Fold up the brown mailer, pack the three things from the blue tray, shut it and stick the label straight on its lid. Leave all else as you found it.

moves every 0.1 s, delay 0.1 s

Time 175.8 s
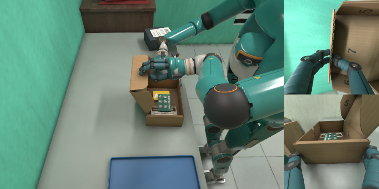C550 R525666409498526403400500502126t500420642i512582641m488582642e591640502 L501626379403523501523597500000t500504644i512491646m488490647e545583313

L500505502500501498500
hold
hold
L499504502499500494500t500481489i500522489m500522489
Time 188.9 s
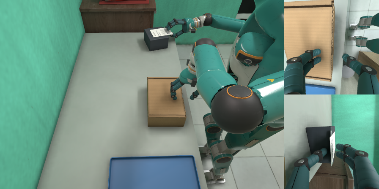C550 R540656505405514473487401497021t500480646i512519646m488519646e664645490 L542655379489599500599511499055t500537646i512464646m488465646e546579307

Rt500505500i500495500m500496500
Rt500505500i500494500m500494500
Rt500505500i500494500m500494500
Rt500505500i500494500
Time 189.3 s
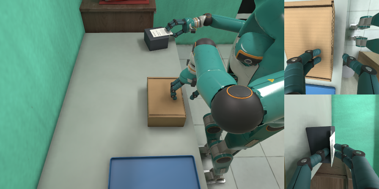C550 R540656505405514473487401497010t500487646i512513647m488513647e664645490 L542655379489599500599511499055t500537646i512464646m488465646e546579307

Rt500505500i500494500m500494500
Rt500505500i500494500m500494500
Rt500501499i500498499m500498499
Rt500503498i500496498m500497498
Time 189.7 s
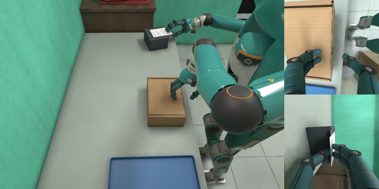C550 R540656505405514473487401497000t500492646i512508648m488508648e664645490 L542655379489599500599511499055t500537646i512464646m488465646e546579307

Rt500508496i500493496m500494496
Rt500512494i500490495m500491495
Rm500491496
hold
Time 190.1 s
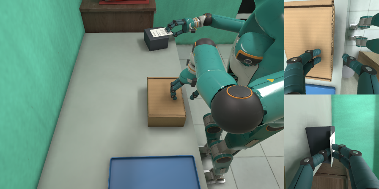C550 R540656505405513473487401497000t500492645i512507646m488507646e664645490 L542655379489599500599511499055t500537646i512464646m488465646e546579307

Ri500490496
hold
Lt500499499
R502498500 L500496499t500490499i500509500m500509500
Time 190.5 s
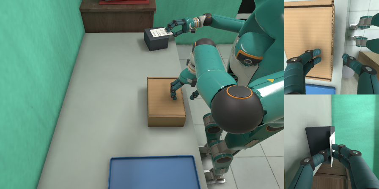C550 R540656505405513473487401497000t500493644i512507646m488507646e664645490 L542655379489599500599511499055t500537646i512464646m488465646e546579307

R503495501 L499489496t500488500i500512500m500512500
R506488501 L494479490503500501500t500495500i500504500m500503500
R510480503 L487472483507499503500t500491498i500507499m500507499
R515472504 L477470475512498504500t500497500i500504500m500503500
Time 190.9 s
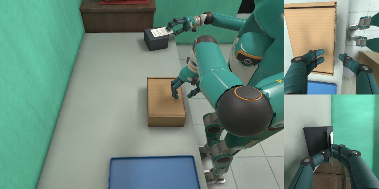C550 R542653505405514473487401497000t500493644i512506646m488506646e665643491 L540649376488599503599512499038t500528645i512473647m488473646e548576304

R519469505 L467474470517498505500t500489497i500509498m500509498
R519469501500498500500e520481508 L462478468519498506500t500479492i500517495m500517495
R516471493500496500500e517481509 L463480469519498507500t500497500i500503500m500503500
R507476479500491500500 L469483475516499506500t500508503i500496502m500496502
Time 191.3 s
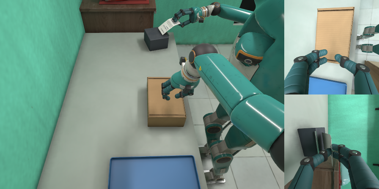C550 R549640506405514471486401496000t500493644i512506646m488506646e673636494 L527638364479594527598519507011t500512641i512484644m488484643e562571283

R496484462500486500500 L479489483511499504500i500491503
R488488450501482500500 L488494491506499502500
R485490445501481500500 L495498497
R485491443501480500500e470500525
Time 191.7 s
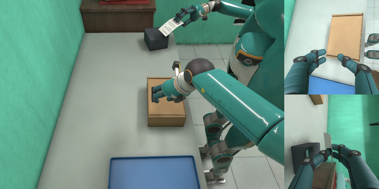C550 R548633489414515452487401492000t500493644i512506646m488506646e672633500 L519633357474588539597523511029t500524645i512477646m488478646e573570273

R485491444500480499500
R485491444501480499500 L500500500
R485491444501480499500
R485495445501481499500
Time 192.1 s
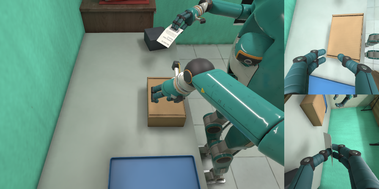C550 R541629464431516429489401488000t500493644i512506646m488506646e657633511 L519633357474588539597524511030t500524645i512477646m488478646e573571273

R485499447501482500500
R486503448501482500500
R486506449501482499500
R486508450501483499500
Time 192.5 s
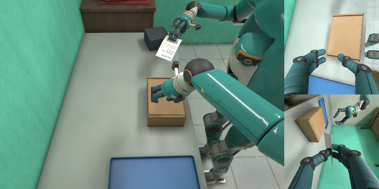C550 R536629440453518413493402484000t500493644i512506646m488506646e634637515 L519633357474588539597523511030t500524645i512477646m488478646e573570273

R486508450501483499500
R486508449501483499500
R486508449501482499500
R486508450501483499500
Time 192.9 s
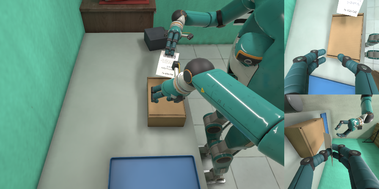C550 R530633418477519404496402481000t500493644i512506646m488506646e610641509 L519633357474588539597523511030t500524645i512477646m488478646e573570273

R486507451501484499500
R489506460501487500500
R493504472500491500500
R496503486500495500500
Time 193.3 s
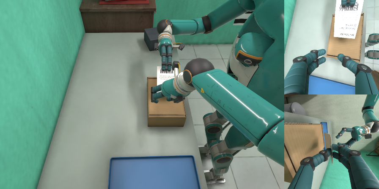C550 R526636399499520402500402480000t500493644i512506646m488506646e589642497 L518633357474588539597523511030t500524645i512477646m488478646e573570273

R498501495
hold
hold
R500504498502500500500 L500504503
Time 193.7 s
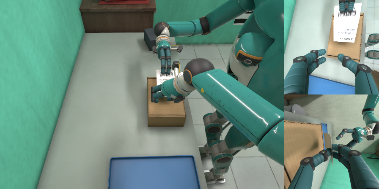C550 R525636397502520402500402480000t500493644i512506646m488506646e585642493 L519633357474588539597523511030t500524645i512477646m488478646e573570273

R500508496505501500500 L501508508
R500514493508501500500 L501515514
R500519492512501500500 L501520519e486510512
R500520493515501500500 L501523521500501500500e484513514
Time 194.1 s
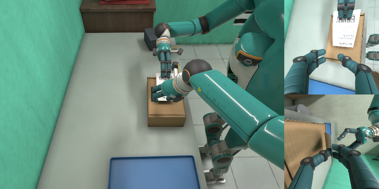C550 R525641394501528404500404472000t500493644i512506646m488506646e584641493 L519638362474588539597523511030t500524645i512477646m488478646e570573275

R500516496516501500500 L501521521e485514513
R500516499516500500500 L501522518
R499512500515500500500 L500516514
R500508501512500500500 L500511510
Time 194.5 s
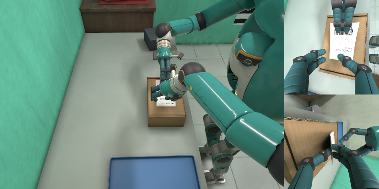C550 R525649393501550413500413450000t500493644i512506646m488506646e578637494 L519647370474588539597524510030t500524645i512477646m488478646e564579281

R500505501508500500500 L500507506501500500500
R500503501504500500500 L500503503
R500501500
hold
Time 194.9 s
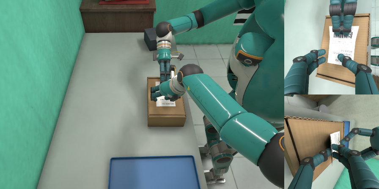C550 R525651394500558419500419442000t500493644i512506646m488506646e575633495 L519650372474588540597523510030t500524645i512477646m488478646e562582283

hold
hold
L500503500
L500506500
L500507500
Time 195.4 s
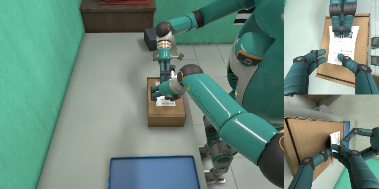C550 R525651393500558419500419442000t500493644i512506646m488506646e575633495 L519650372474588540597524510030t500524645i512477646m488478646e562582283

L500507500
L500507500
L500507500
L500507500
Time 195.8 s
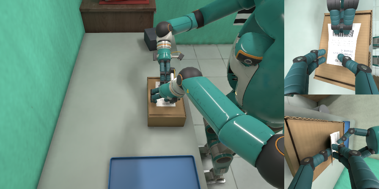C550 R525651393500558419500419442000t500493644i512506646m488506646e575633495 L519653372474588540597523510030t500524645i512477646m488478646e562584283

L500508499t500501501
L499508499
L499508499t500503502
Lt500504502
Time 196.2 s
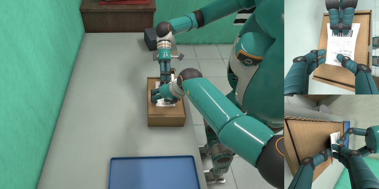C550 R525651393500558419500419442000t500493644i512506646m488506646e575633495 L519654372475588540597523510027t500521644i512477646m488478646e562584283

L498508499t500505502
Lt500506503
Rt500509496i500490495 L498508499t500507503
Lt500508503
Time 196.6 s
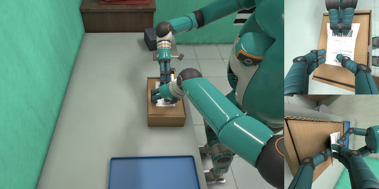C550 R525651394500558419500419442000t500493644i512506646m488506646e575633495 L519654372475588540597523510027t500521644i512477646m488478646e562584283

hold
Rt500507497i500493497m500494498 Lt500509504
R500498500t500502499i500498499m500498499 Lt500509504
R500497500t500499500i500501500m500501500 Lt500510504
R500497501t500498500i500502500m500502500
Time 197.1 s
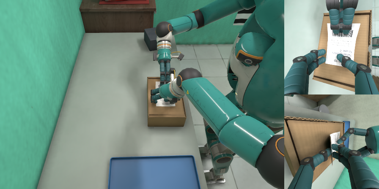C550 R525651394500558419500419442000t500493644i512506646m488507646e575633495 L519653372475588540597523510028t500522645i512477646m488478646e562584283

R500499502t500497500i500503500m500504500 L499508499t500510503
R500500503t500496500i500505500m500505500 Lt500511503
R500499504t500493500i500507500m500505500
R499499504t500493500m500504500 Lt500511503
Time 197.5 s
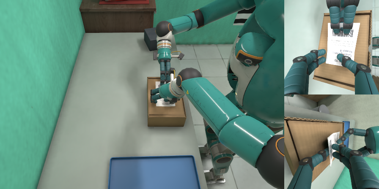C550 R525651394500558419500419442003t500489645i512509646m488510646e575633495 L519653372475588540597523510028t500523645i512477646m488478646e562584283

R499499505t500495500m500503501
R499499506t500497500 Lt500511503
R499499506
R499499507
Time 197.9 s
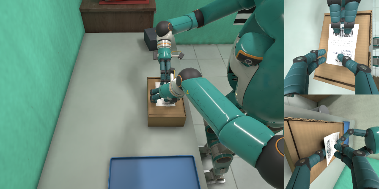C550 R525650394501558418500418442015t500482646i512514646m488514646e575633495 L519653372475588540597523510029t500524645i512477646m488478646e562584283

R498499507t500501499
R498499507
R498500507
R498500507t500502498
